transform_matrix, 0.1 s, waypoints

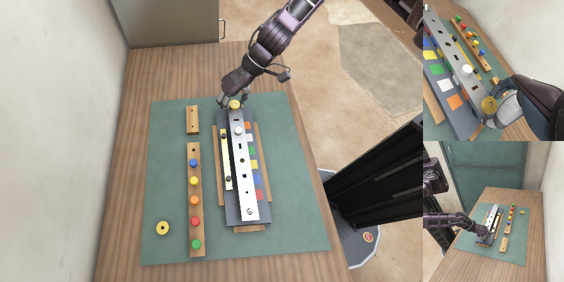R 313 -461 79, 0 -1 -100, 98 -18 0, 39, tips 12 13 104, 20 65 106, 5 66 106, -8 34 54, -18 33 49. Base. Camera 574 -167 599, -24 -40 -89, -82 56 -3
matrix: 0.182 0.983 -0.004 0.313 0.983 -0.182 -0.006 -0.461 -0.006 -0.003 -1.000 0.079; gripper: 0.039; thumb: 0.012 0.013 0.104; index: 0.020 0.065 0.106; middle: 0.005 0.066 0.106; ring: -0.008 0.034 0.054; little: -0.018 0.033 0.049
base: 0.000 0.000 0.000

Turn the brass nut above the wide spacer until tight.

matrix: 0.184 0.983 -0.005 0.313 0.983 -0.184 -0.005 -0.461 -0.006 -0.004 -1.000 0.079; gripper: 0.028; thumb: 0.012 0.018 0.104; index: 0.020 0.060 0.105; middle: 0.005 0.058 0.106; ring: -0.008 0.033 0.056; little: -0.018 0.033 0.050
base: 0.000 0.000 0.001
